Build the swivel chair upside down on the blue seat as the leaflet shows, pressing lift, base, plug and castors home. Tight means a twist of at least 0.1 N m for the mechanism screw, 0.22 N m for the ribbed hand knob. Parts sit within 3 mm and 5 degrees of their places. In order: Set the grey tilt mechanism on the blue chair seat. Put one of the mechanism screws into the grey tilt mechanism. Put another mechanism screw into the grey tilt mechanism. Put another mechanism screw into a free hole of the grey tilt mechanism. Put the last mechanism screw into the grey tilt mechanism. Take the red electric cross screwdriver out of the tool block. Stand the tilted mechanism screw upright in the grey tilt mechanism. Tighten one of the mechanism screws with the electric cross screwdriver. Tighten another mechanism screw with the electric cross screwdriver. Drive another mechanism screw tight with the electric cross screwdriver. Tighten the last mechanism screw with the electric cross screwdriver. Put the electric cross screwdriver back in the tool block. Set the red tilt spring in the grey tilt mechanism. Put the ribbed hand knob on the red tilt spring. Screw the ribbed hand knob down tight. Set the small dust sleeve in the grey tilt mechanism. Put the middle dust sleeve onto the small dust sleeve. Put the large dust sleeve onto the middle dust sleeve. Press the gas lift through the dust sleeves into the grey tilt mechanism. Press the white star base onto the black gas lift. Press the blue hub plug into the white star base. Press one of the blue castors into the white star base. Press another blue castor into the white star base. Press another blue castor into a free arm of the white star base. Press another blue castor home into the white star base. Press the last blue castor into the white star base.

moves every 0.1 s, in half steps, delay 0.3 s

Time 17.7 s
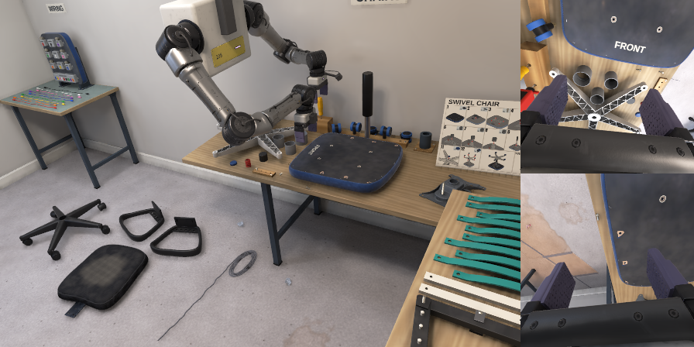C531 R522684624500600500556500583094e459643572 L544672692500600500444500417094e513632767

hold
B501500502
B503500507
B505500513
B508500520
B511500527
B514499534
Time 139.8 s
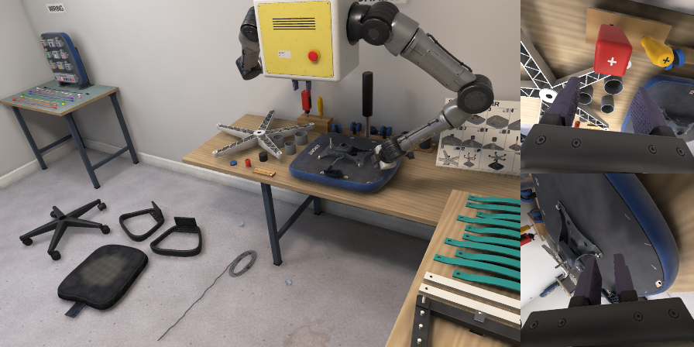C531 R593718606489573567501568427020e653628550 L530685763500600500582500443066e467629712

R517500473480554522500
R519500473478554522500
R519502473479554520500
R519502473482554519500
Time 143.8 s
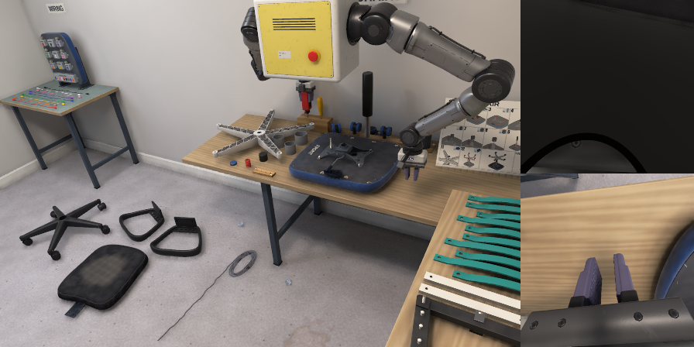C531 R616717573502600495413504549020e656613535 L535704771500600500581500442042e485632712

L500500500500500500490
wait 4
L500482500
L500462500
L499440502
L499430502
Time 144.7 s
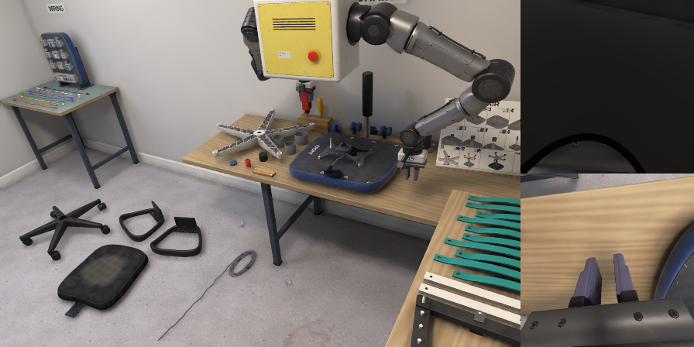C531 R616717573502600495413504549020e656613535 L535703771500600500581500442042e484632713

L500424500
L502426494e471478514
R500500500 L508428464499500502500e467484508
L515434431500502506500
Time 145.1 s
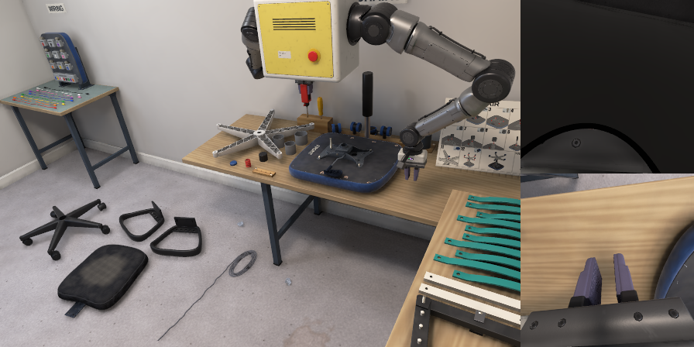C531 R616717573502600495413504549020e656613535 L535689771500600500581500442042e478629715

L521448405499502508500
L524460391498502510500
L526466387500504511500
L528470386500504511500e503514488
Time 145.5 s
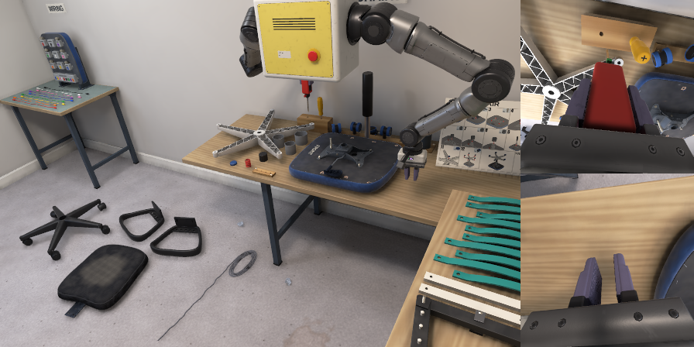C531 R616717573502600495413504549020e656613535 L538675758496600500581503441042e470627714

L531476385500504511500e509496506
L532480383500506511500e516474524
L531484385503506510500e528464533
L531490385503508510500e540464533
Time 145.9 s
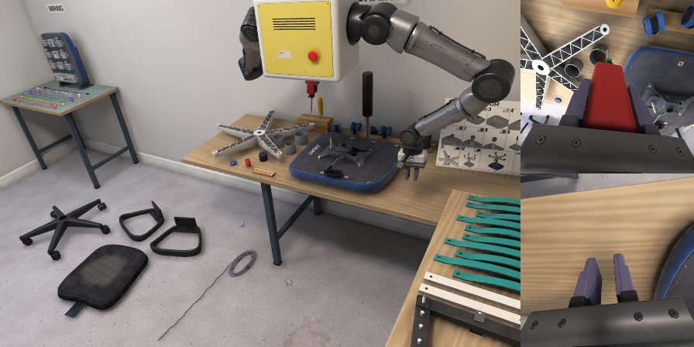C531 R616717573502600494413504549020e656613535 L544668733488599501578510439042e470629713

L532502383502510505500e553468530
L531516385502512501500e554484515
L523540393499514491500e536516491
L516560401496514483500e511540472
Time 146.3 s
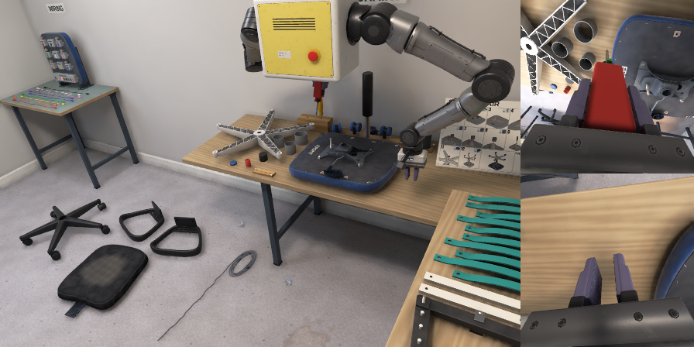C531 R616717573502600495413504549020e656613535 L550666707482598505574517434042e478622720

L511572418490514477500e489544468
L510572444488512476500e474544464
L504556474491506486500e478536470
L503536493
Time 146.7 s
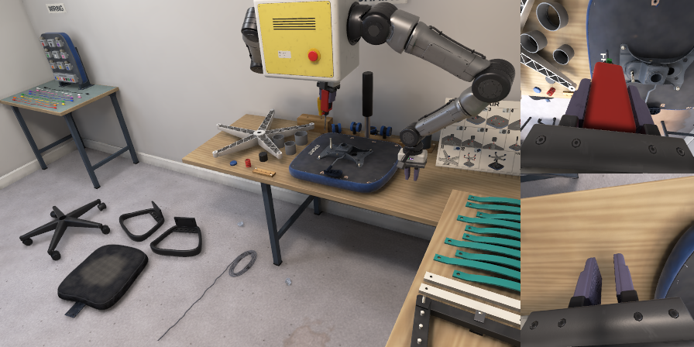C531 R616717573502600494413504549020e656613535 L554680684496600503567505426042e482628715

L502524501
L501516503
L500510500
L500506500
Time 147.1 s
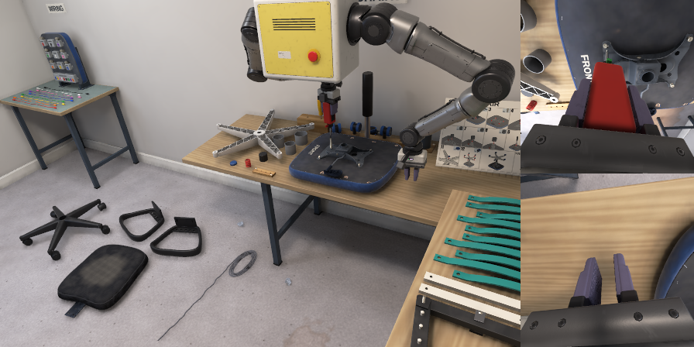C531 R616717573502600495413504549020e656613535 L555688682500600500566500425042e479633711

hold
hold
hold
hold
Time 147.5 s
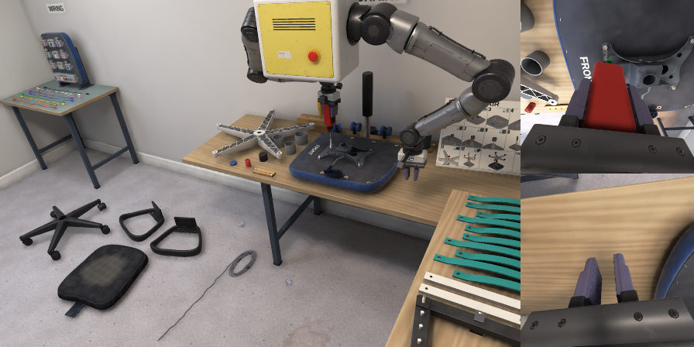C531 R616717573502600495413504549020e656613535 L555690682500600500566500425042e479634710

hold
hold
hold
L500502500
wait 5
L502504501
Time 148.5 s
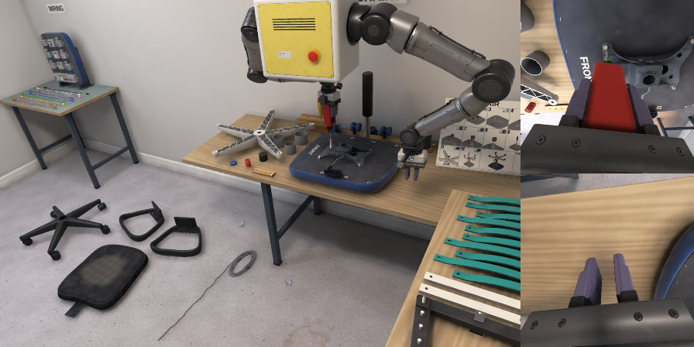C531 R616717573502600495413504549020e656613535 L555690682500600500566500425042e479634710

hold
hold
hold
hold
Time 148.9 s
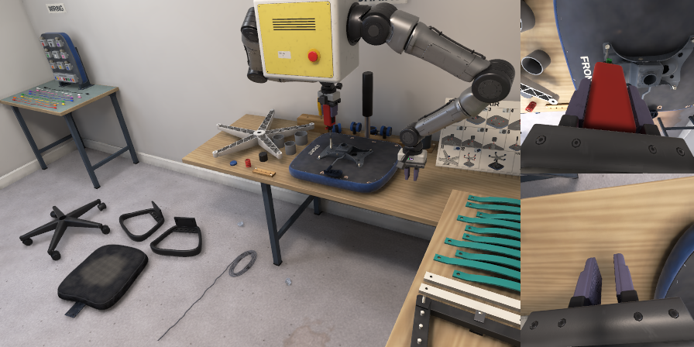C531 R616717573502600495413504549020e656613535 L555690683499600500566500425042e479634710

hold
hold
hold
L498506495
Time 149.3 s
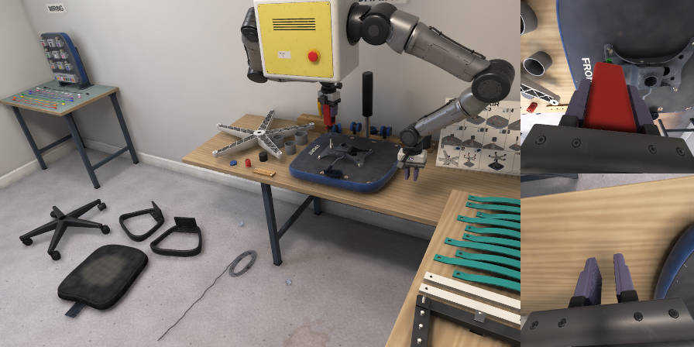C531 R616717573502600495413504549020e656613535 L555690683500600501566501425042e479634710

hold
hold
hold
hold
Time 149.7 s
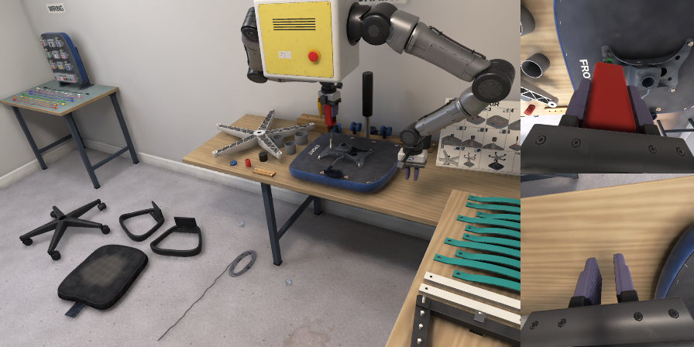C531 R616717573502600495413504549020e656613535 L556690683502600501566499425042e478634710

hold
L495506502
hold
hold
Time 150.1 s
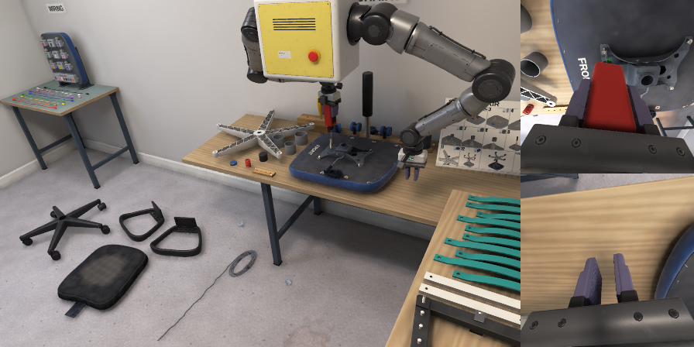C531 R616717573502600495413504549020e656613535 L555690682501600499566498425042e478634710

hold
L497506503
hold
hold
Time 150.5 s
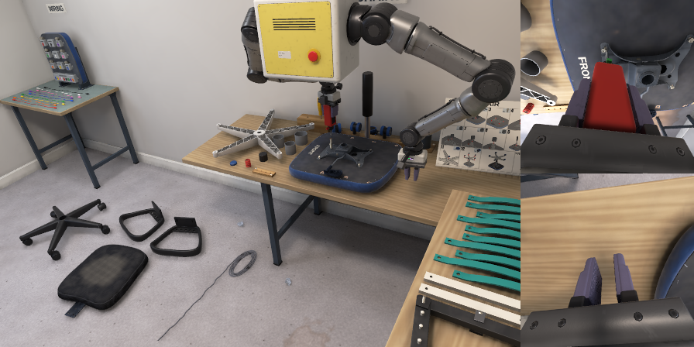C531 R616717573502600495413504549020e656613535 L555690682501600498566498425042e478634710

hold
L497506501
hold
hold
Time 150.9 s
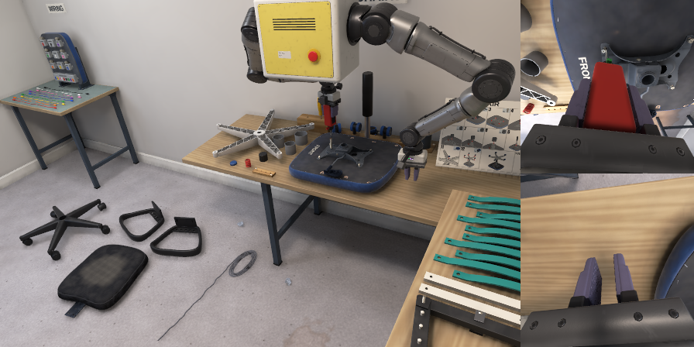C531 R616717573502600495413504549020e656613535 L555690682501600499566498425042e478634710

hold
L497508501
hold
hold
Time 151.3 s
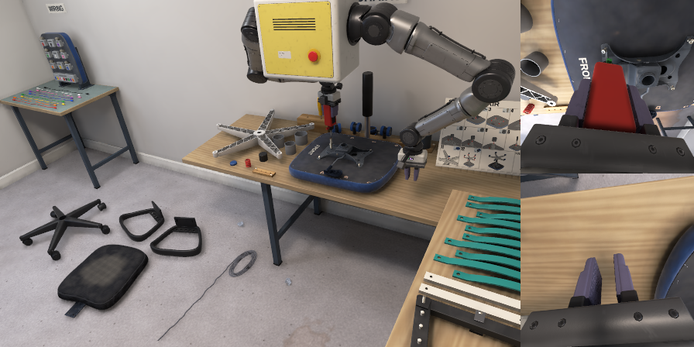C531 R616717573502600495413504549020e656613535 L555690682501600499566499425042e478634710

L496508499
hold
hold
hold
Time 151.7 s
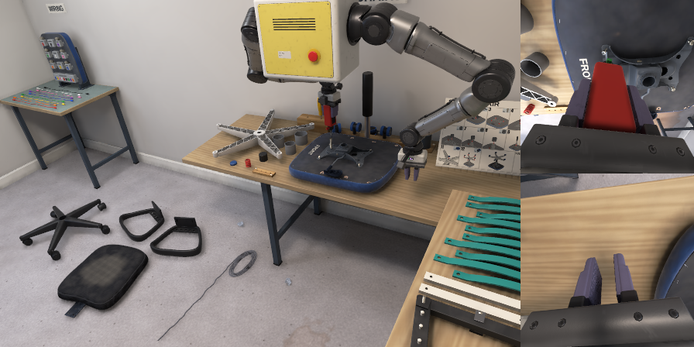C531 R616717573502600495413504549020e656613535 L555690683501600500566499425042e478634710

hold
hold
hold
L498500499502494501500
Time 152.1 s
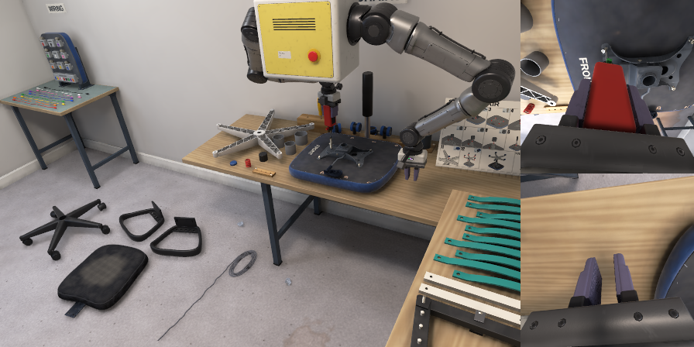C531 R616717573502600495413504549020e656613535 L555690683500600499566499425042e478634710

L498492499502488501500
L500484500
L499480502499498502500
L501476503
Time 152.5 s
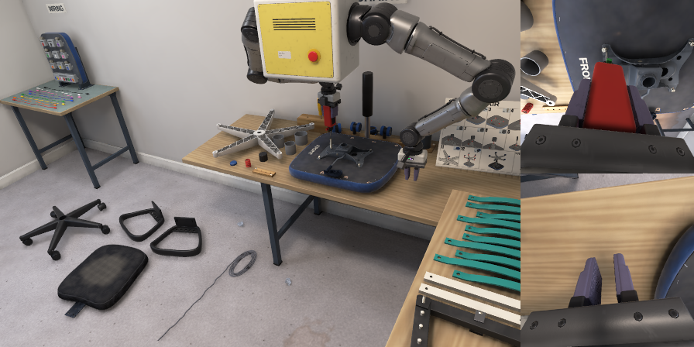C531 R616717573502600495413504549020e656613535 L555690682501600500569500428042e478635710

L500472500
L500464500
L502460501
L502464501
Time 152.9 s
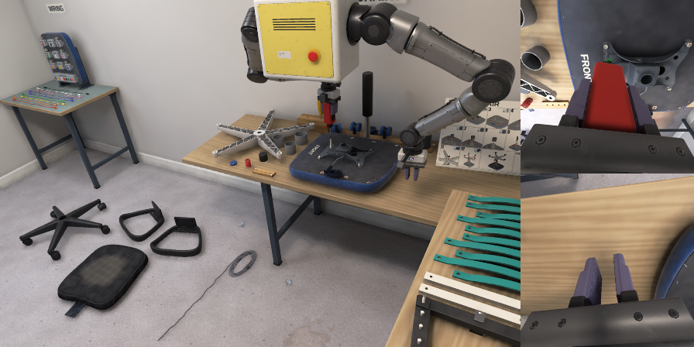C531 R616717573502600495413504549020e656613535 L555685682500600500570500428042e478634711

L500474500
L500486500
L500494500
hold
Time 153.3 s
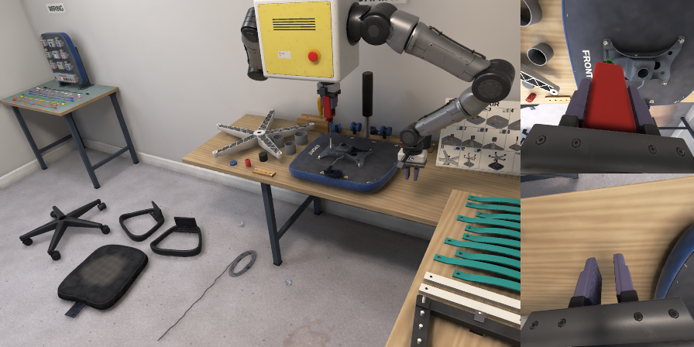C531 R616717573502600495413504549020e656613535 L555678682500600500570500428042e479632713

hold
R488502530506492507508 L478500522
R475504561510484513500 L453500542
R461502592515478517500e503530542 L430500562e419458515
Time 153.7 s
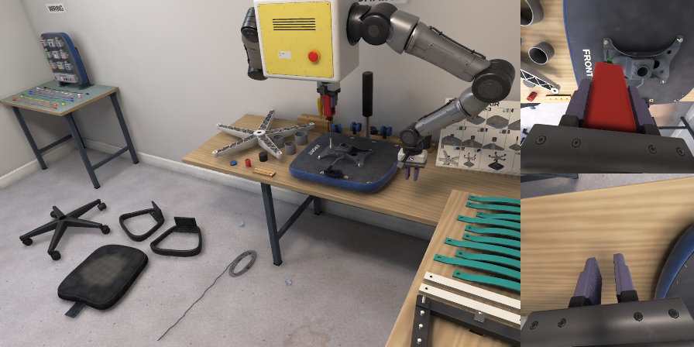C531 R616717573501600495413504549020e656613535 L555678683500600500570500428042e479632713

R454496609517474517500 L418500575500498500500e406448514
R457488614516472513500 L415500578e403446506
R457484612515472510500 L416502576e409446500
R458482610514472508500 L415502578e415442498
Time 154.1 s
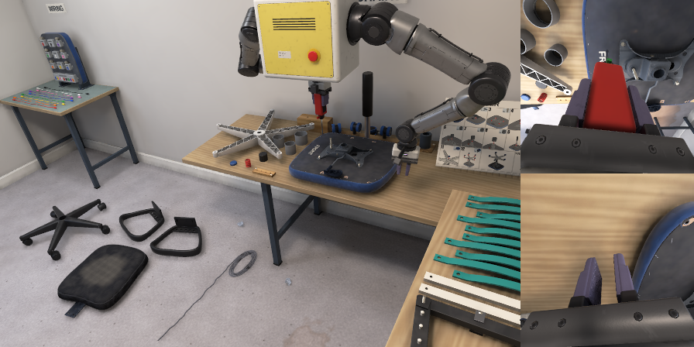C531 R609717591491599504407490535027e657619543 L541678695500600500570500429042e463623715

R458482610513472505500 L418500575e423444493
R455484611509472504500 L432498561e441454491
R454486609506470500500 L452500543e462468493
R453486606506468500500 L476500523
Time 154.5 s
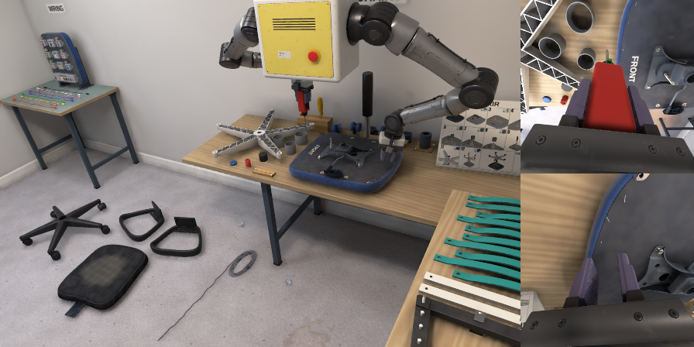C531 R598713619482598512402481509028e656628558 L521679713500600500571500429042e444611715

R452490604504466500500
R448494602501464496500
R442496602500460496500
R437500598500458496500e454510626
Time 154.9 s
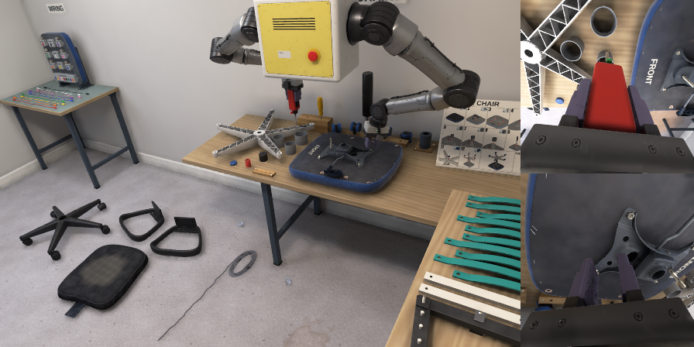C531 R589711639480597511403481487028e651635580 L516679717500600500570500429042e439607714

R436502595499456493500
R433504592498452488500
R426508587499450487500
R422512581500448483500
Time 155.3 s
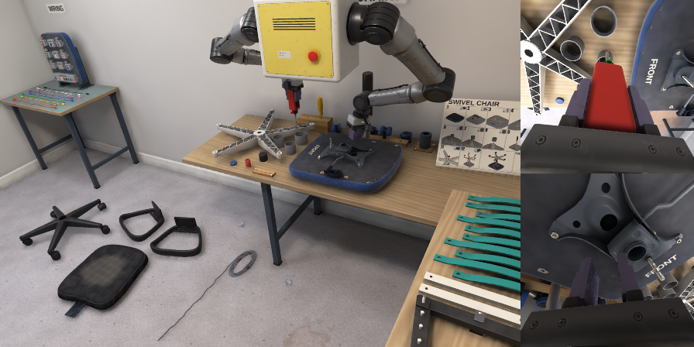C531 R574711664482598503413486453028e641638608 L516679717500600500570500429042e439607714

R424514573501448481500
R440512553503458482500
R461508534505470487500
R484506513503484493500
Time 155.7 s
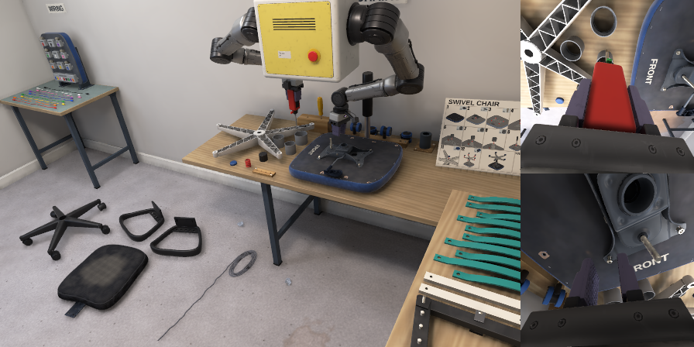C531 R557714681495600498436496423028e621637631 L516679717500600500570500429042e439607714

R497502503
R500500500
hold
R498502499
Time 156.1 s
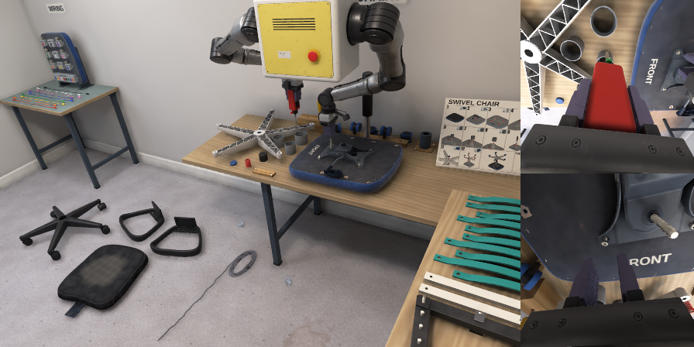C531 R554715684500600500444500417028e612636637 L516679717500600500570500429042e439607714

R494514504
R488528508e476504506
R486536509e468506504
R486540509
R491536505
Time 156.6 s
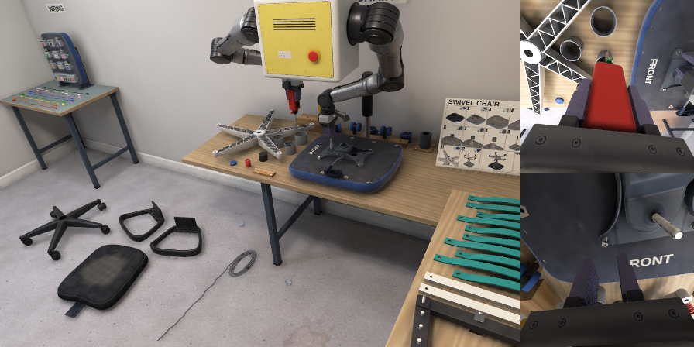C531 R552719685500600500444500417028e610637638 L516679717500600500570500429042e439607714

R497528501
R499522502
R500522500
R500518500
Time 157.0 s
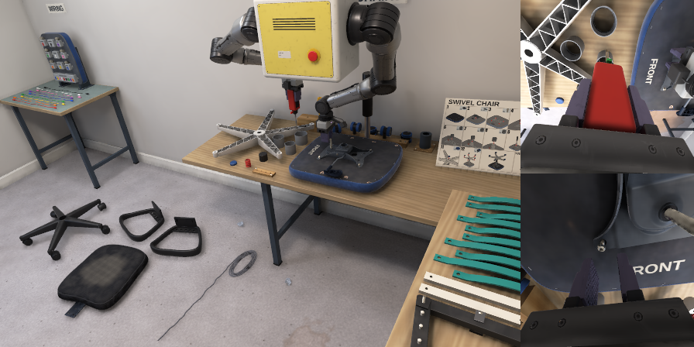C531 R550726686500600500444500417028e603639637 L516679717500600500570500429042e439607714

R500512500
hold
hold
R500500500502500501493
